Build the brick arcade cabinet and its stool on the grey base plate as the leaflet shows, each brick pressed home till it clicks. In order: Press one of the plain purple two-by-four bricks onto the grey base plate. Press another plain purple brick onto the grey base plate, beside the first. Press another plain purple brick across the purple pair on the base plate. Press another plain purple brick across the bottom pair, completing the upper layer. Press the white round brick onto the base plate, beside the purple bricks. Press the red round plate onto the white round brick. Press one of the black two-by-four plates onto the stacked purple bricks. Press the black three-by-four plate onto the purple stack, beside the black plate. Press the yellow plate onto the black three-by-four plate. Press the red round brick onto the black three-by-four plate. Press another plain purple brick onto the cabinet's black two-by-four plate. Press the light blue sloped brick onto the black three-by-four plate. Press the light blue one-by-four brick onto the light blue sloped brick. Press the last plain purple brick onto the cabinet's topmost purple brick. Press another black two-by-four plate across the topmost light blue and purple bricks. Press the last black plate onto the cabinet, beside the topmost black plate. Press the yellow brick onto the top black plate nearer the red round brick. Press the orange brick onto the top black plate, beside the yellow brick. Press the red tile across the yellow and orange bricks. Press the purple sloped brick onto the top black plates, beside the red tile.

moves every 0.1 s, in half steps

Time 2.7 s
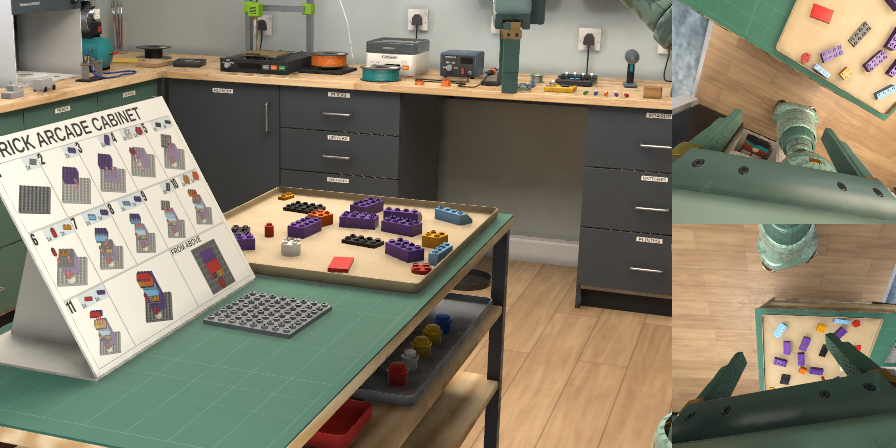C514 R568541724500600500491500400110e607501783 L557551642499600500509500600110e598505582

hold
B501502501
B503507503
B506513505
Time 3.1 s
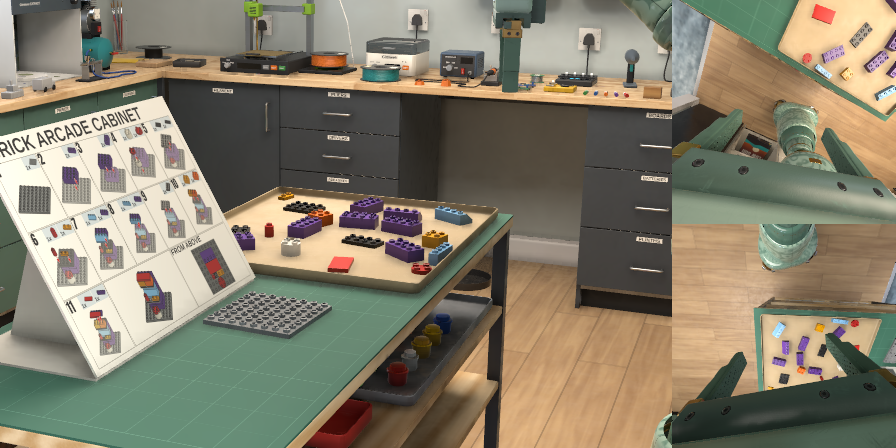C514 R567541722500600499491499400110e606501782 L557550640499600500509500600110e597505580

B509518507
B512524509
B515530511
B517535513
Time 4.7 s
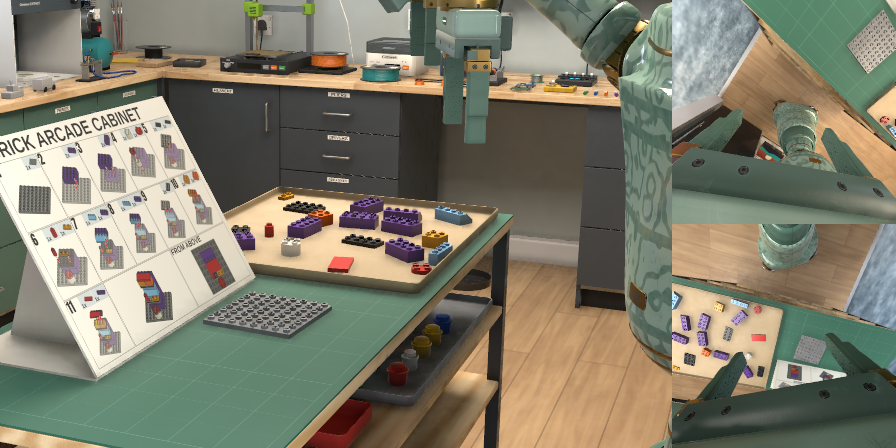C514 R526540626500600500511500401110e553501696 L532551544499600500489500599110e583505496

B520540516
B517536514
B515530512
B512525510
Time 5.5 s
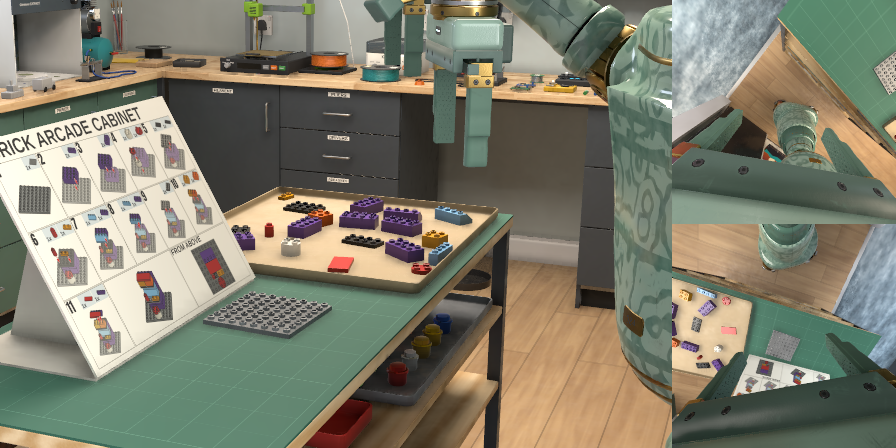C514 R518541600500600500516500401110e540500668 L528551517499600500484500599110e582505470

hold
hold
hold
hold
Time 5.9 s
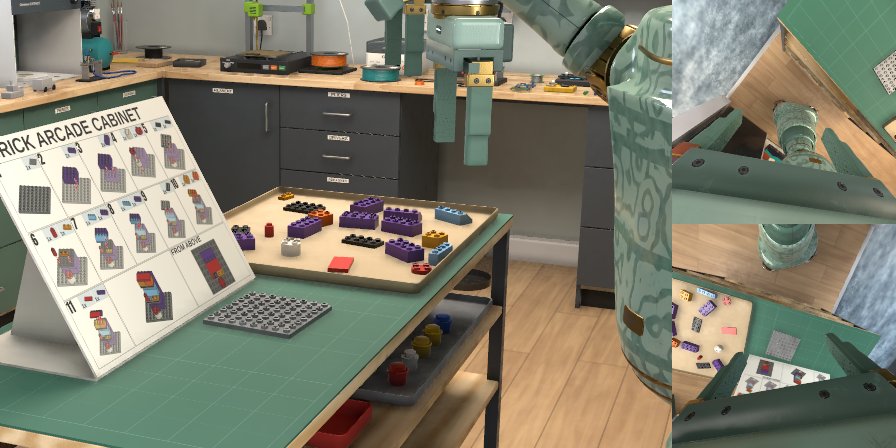C514 R518540600500600500516500401110e541501668 L528551518499600500484500599110e582505470

hold
hold
R502502513500504500500
R502504524500508500500
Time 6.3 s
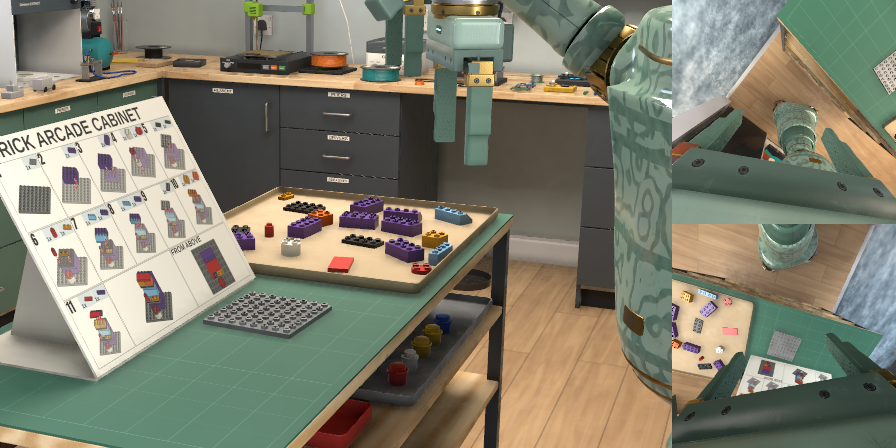C514 R518541602500600500514500401110e541501669 L528550518499600500484500599110e582505470

R503508539500516500500
R505510551500522500460
R505516567500530500460
R505522579500536500460
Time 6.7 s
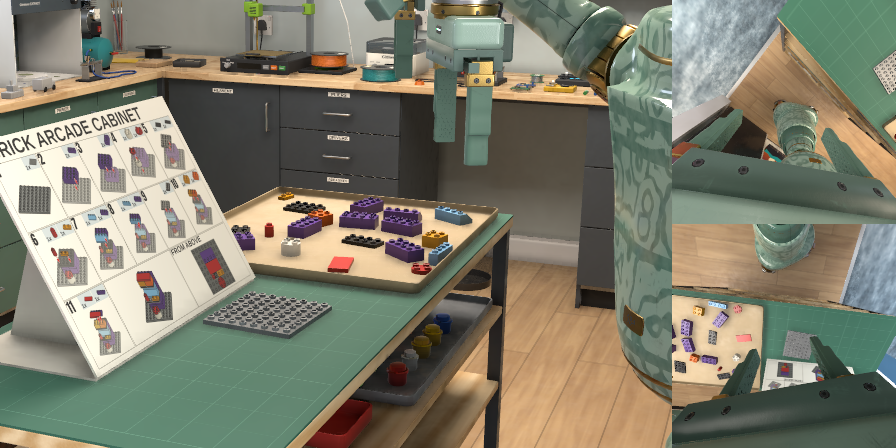C514 R519544614499600499496499400057e543504679 L529550518499600500484500599110e582505470

R505528584500538500470
R506534586501538498500
R505538584501538498500
R503540583502538501500
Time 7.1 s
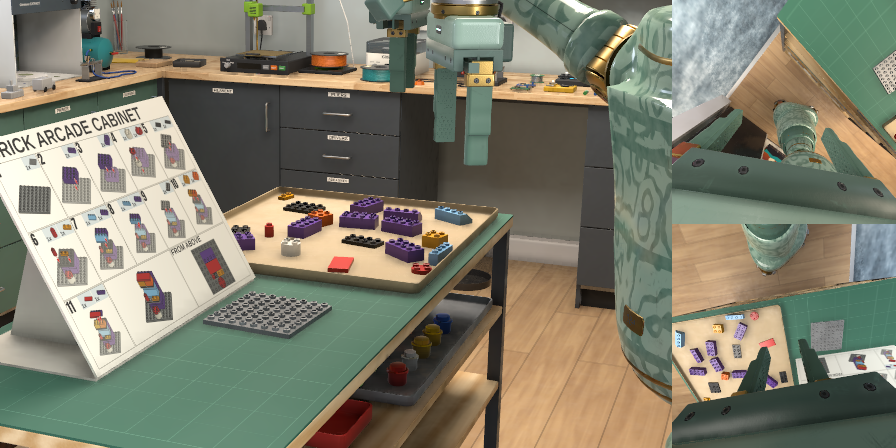C514 R520552632500600499468499405040e550511694 L528550518499600500484500599110e582505470

R503538583502538501500
R502538584500538500500
R500538583500538500500
R500538583503540499500
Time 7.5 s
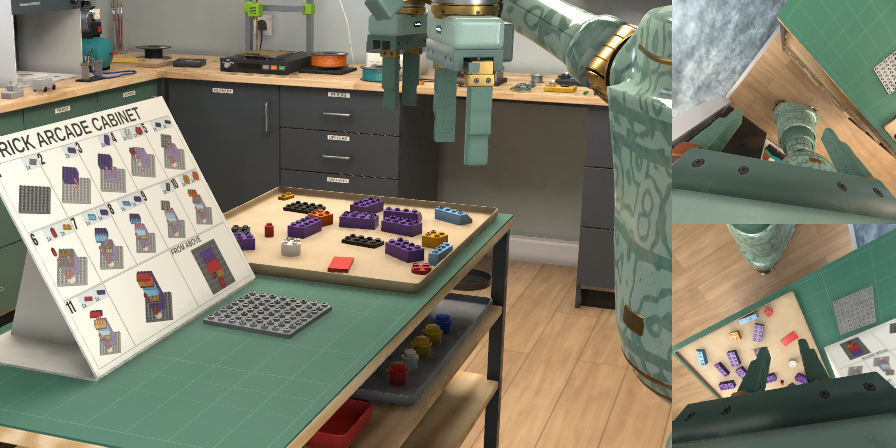C514 R520560650499600499442499419040e559521707 L529550518499600500484500599110e583505470

R500538583503538499500
R498538584500538500500
R496540583500538500500
R496540583503538499500
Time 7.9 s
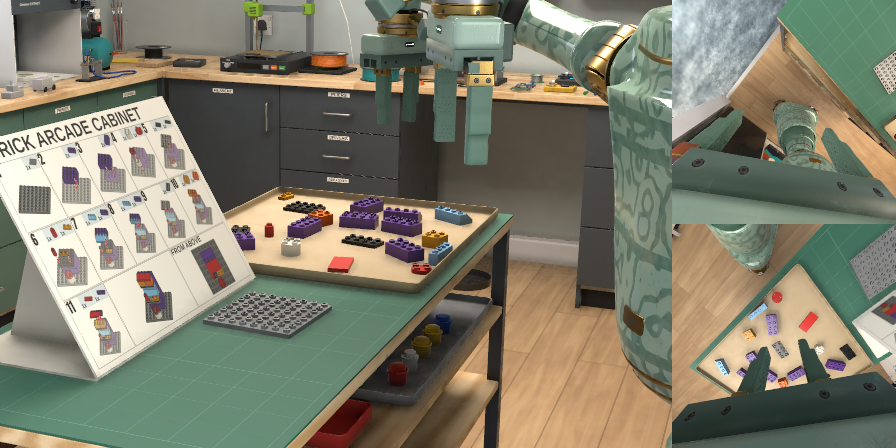C514 R519569668499600499421499438040e569531716 L529550518499600500484500599110e583505470

R495538585503538499500
R495538585503538499500
R493538584502538501500
R493540584502540501500
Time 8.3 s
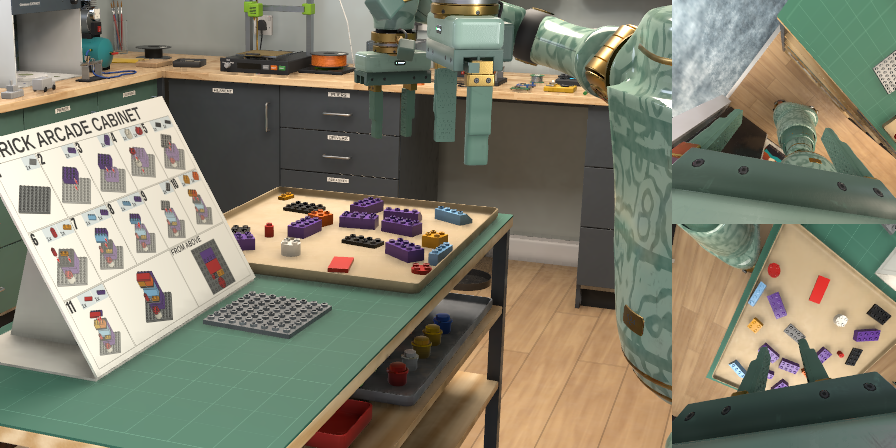C514 R518578686499600499407499463040e578541720 L529550518499600500484500599110e583505470

R491538585502540501500
R491538585503538499500
R491538585503538499500
R489540584502538501500
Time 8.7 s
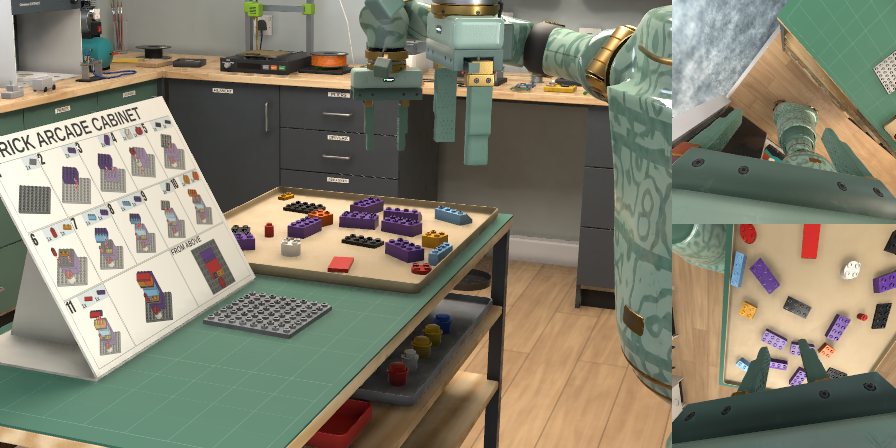C514 R516586704500600500400500491040e584546722 L528550518499600500484500599110e583505470

R489538584502538501500
R488538585502538501500
R488538585502538501500
R486538584502538501500
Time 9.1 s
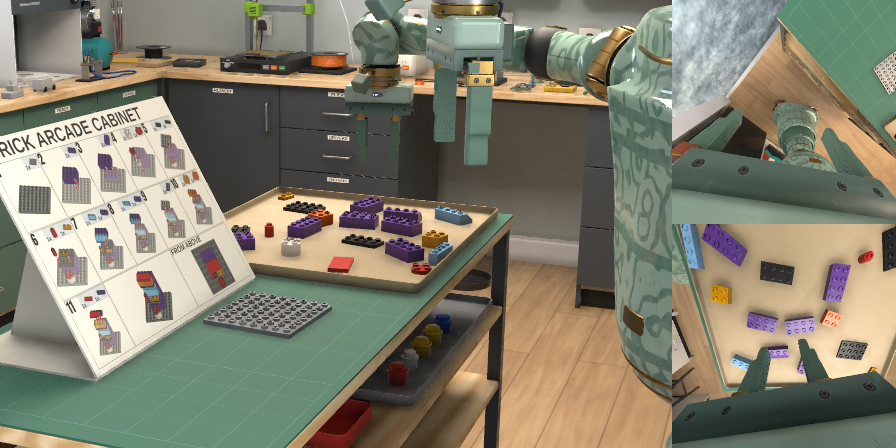C514 R514595722500600499402500520040e586547722 L529550518499600500484500599110e583505470

R486538584502540501500
R486538584502538501500
R487538578502534501500
R490538570502532501500
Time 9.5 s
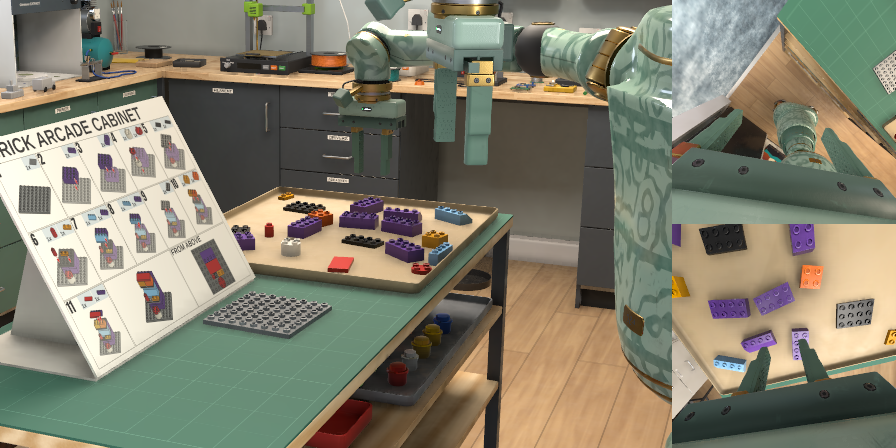C514 R512604739501600499411501545040e582546721 L529550518499600500484500599110e583505470

R490534557503526502500
R490532545503520502500
R492526530502512501500
R495518516501506503500
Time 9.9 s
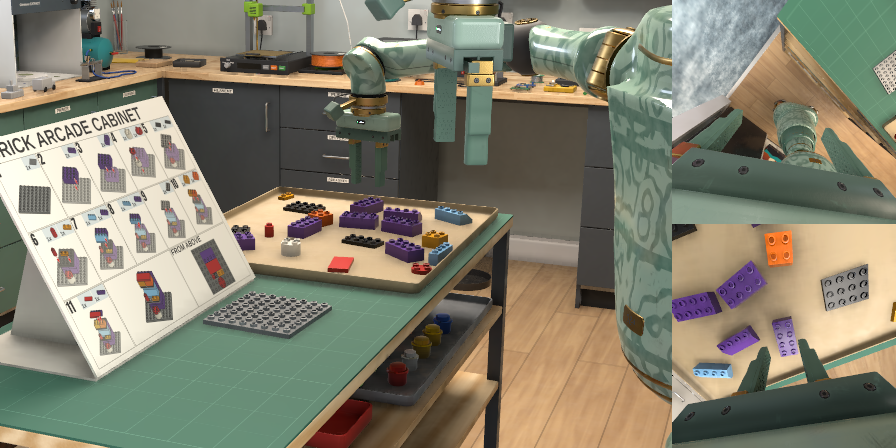C514 R510610747501600500418501557040e576545720 L528550518499600500484500599110e583505470

R497508505501502503500
R501502503
hold
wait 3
R499498497
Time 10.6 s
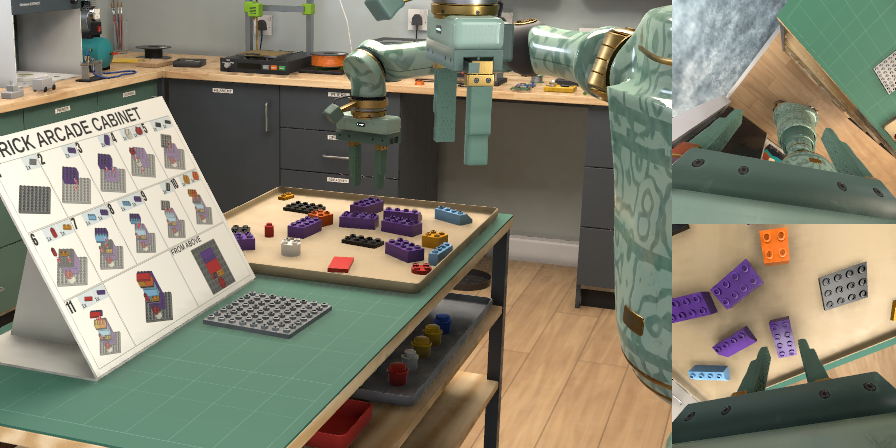C514 R510611748500600500418500557040e576545720 L529550518499600500484500599110e582505470

hold
hold
hold
R502520501
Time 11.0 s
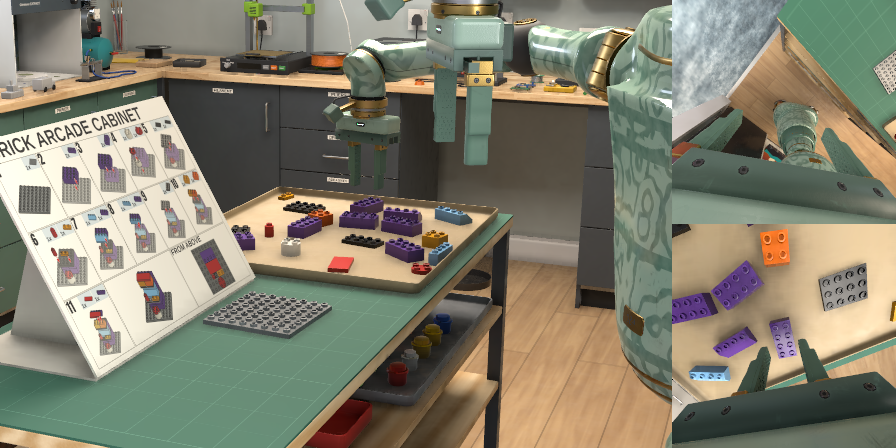C514 R510612747499600500418500557040e576545720 L529550518499600500484500599110e582505470

R503540502498500499500
R503540502
R500530500
R501520498
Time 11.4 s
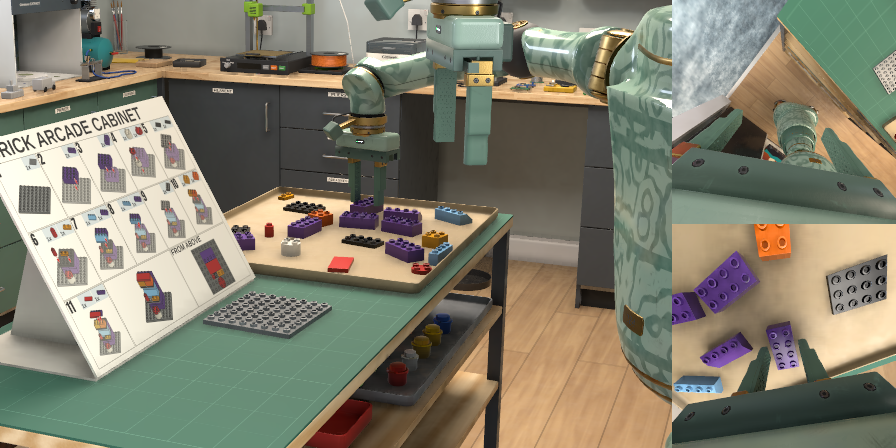C514 R510620747500600499418501557040e574546719 L528550518499600500484500599110e582505470

R501514498
R502510501
hold
hold
hold
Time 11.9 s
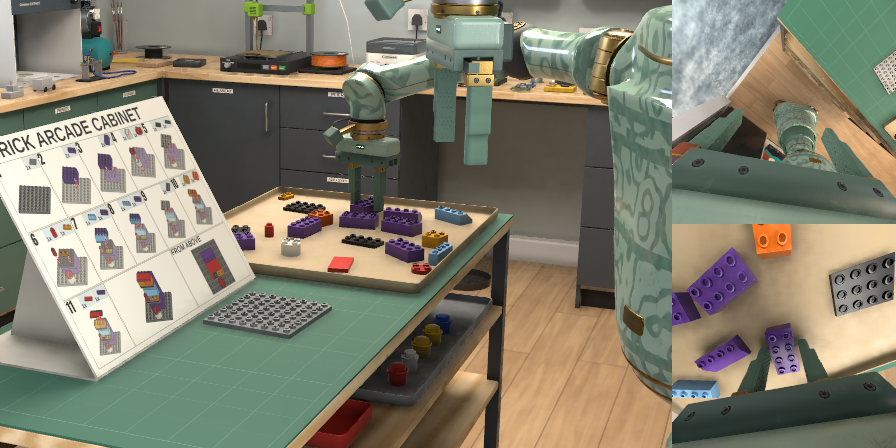C514 R510621748500600499418501557040e573546719 L529550518499600500484500599110e582505470

R501500498500500500460
hold
hold
hold
R502494501
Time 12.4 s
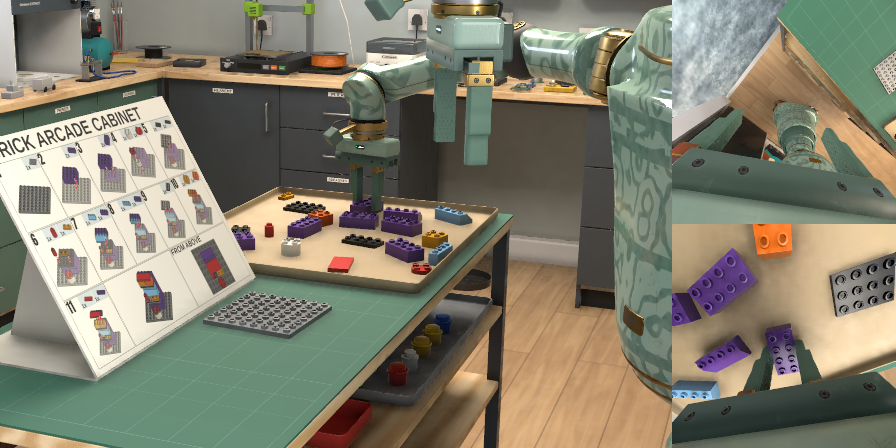C514 R510621747500600499418500557031e573546719 L529550518499600500484500599110e582505470

R502484501
R500470500
R500454500
R500458500
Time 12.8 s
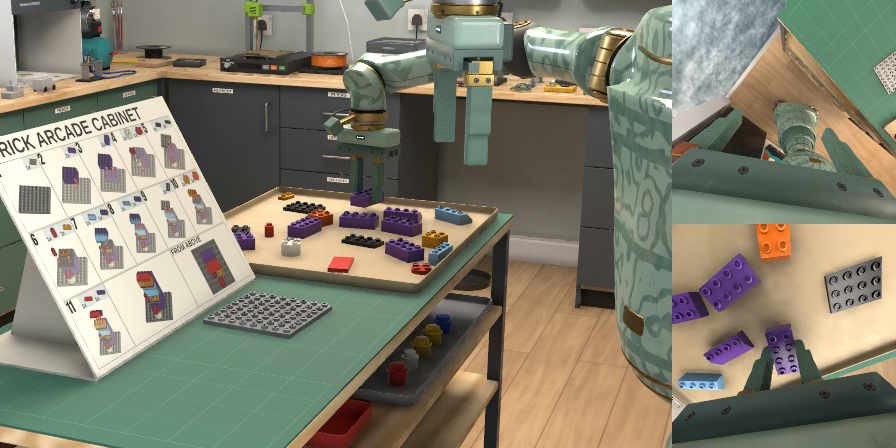C514 R510616748500600499418500557031e575546719 L528550518499600500484500599110e582505470

R501478498
hold
hold
hold
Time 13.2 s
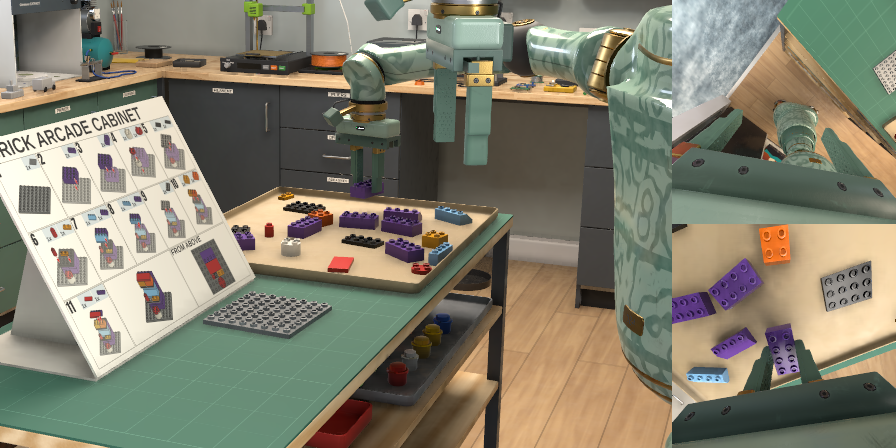C514 R510613747500600499418501557031e575545719 L528550518499600500484500599110e582505470

R501490491
R500482479
R501480459
R501484438500498500500
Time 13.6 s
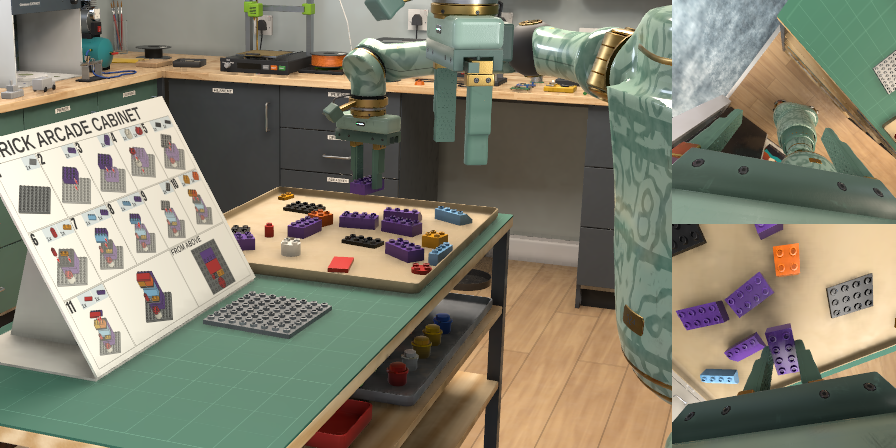C514 R510610741500600500418500557031e578545720 L529550518499600500484500599110e582505470

R500490417500496500500
R500496401
R499498393498496499500
R497498392498496499500
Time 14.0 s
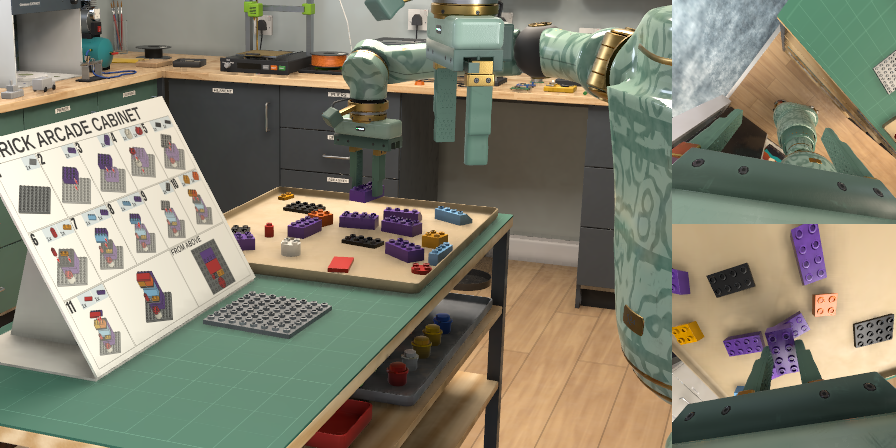C514 R510609720500600500416500554031e582546721 L529550518499600500484500599110e582505470

R496500394498496499500
R493500392498496499500
R490500393498496499500
R487500394498496499500
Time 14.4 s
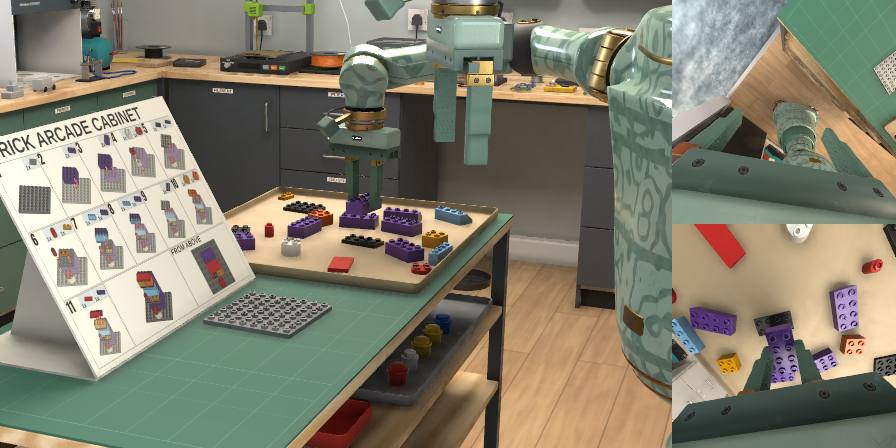C514 R508609698501600500415500552031e577545720 L529550518499600500484500599110e582505470

R483500393498496499500e448480482
R480500394497496501500e441476475
R477500396499496502500e436478468
R473500399500496500500e433482464
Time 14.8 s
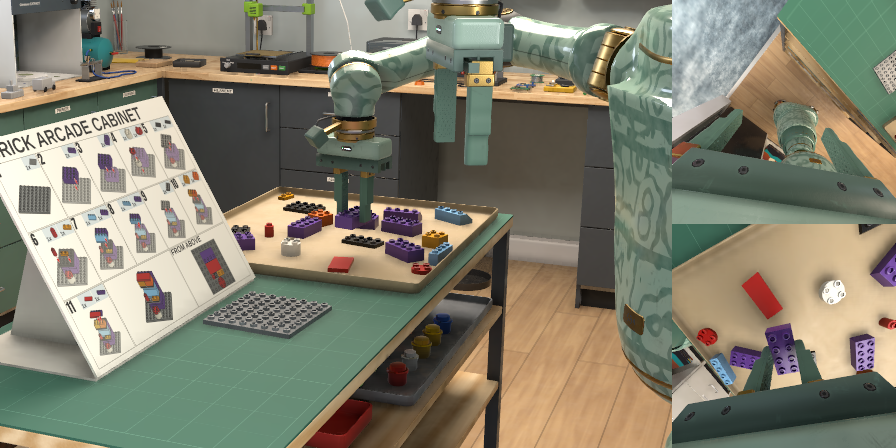C514 R503609675500600500413500550031e565541715 L529550518499600500484500599110e582505470

R469500397498494499500e426486453
R465498401e427484446
R462498402497496501500e428488440
R459500403499496502500
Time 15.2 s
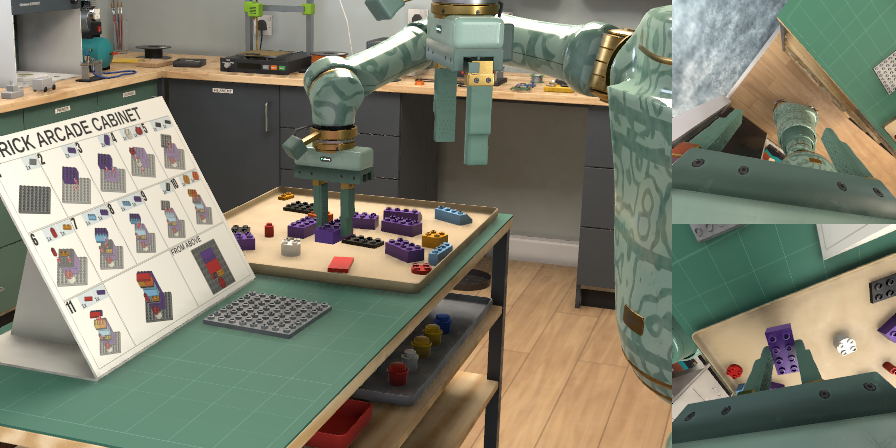C514 R495609654501600500412501547031e549537703 L529550518499600500484500599110e582505470

R455500402499496502500
R451500405499496502500
R449500408499496502500
R448498410499496502500
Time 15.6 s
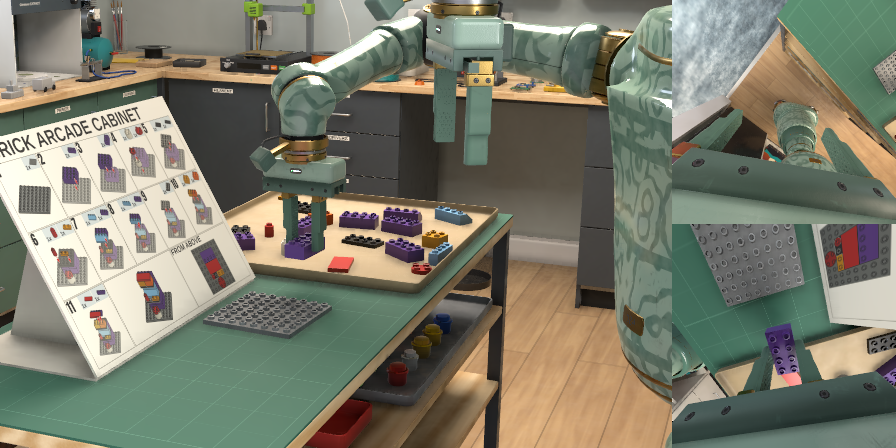C514 R485609634501600500410501544031e535538687 L528550518499600500484500599110e582505470

R446500409499496502500
R443500410499496502500
R448502417499496502500
R451506428501496503500
